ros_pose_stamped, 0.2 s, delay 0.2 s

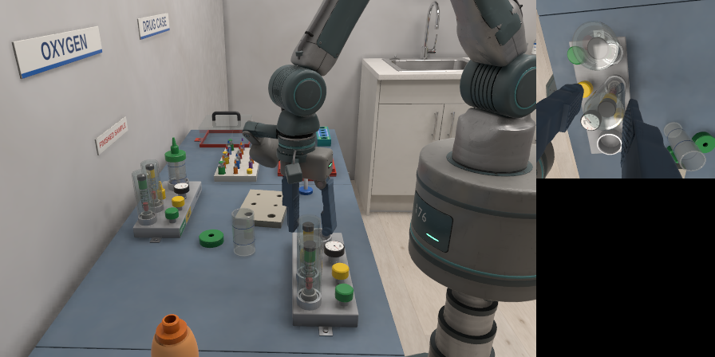R 504 85 151, -1 0 -100, 78 -62 -1, 52. Base. Camera 722 763 549, -22 -89 -40, -97 24 -2
pose: {position: {x: 0.5042, y: 0.0848, z: 0.1510}, orientation: {x: -0.900, y: -0.436, z: 0.003, w: 0.003}}
gripper: {position: 0.0520}
base: {forward: 0.0000, left: 0.0000, turn_left: 0.000}

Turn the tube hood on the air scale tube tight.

pose: {position: {x: 0.5086, y: 0.1059, z: 0.1515}, orientation: {x: -0.602, y: -0.799, z: 0.001, w: 0.003}}
base: {forward: 0.0000, left: 0.0001, turn_left: 0.000}
